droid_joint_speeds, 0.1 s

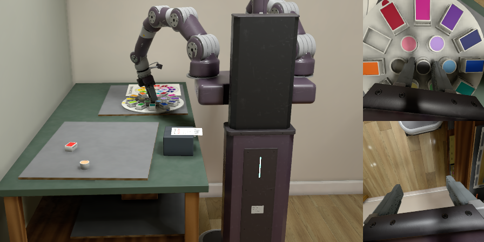R joints -24 40 14 104 0 21 24, 412 -35 77, 0 0 -100, 0 100 0, 94. L joints 35 50 28 66 25 44 55, 472 400 46, 11 -28 -95, -94 -33 -1, 38. Torso joints 733. Base. Camera -1643 347 637, 95 -4 -32, -4 -100 0

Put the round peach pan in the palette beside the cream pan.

[0.00, 0.00, 0.00, 0.00, 0.00, 0.00, 0.00, 0.00, 0.00, -0.06, 0.01, 0.05, 0.00, 0.01, 0.00, 0.52, 0.001, 0.000, 0.000, 0.00]
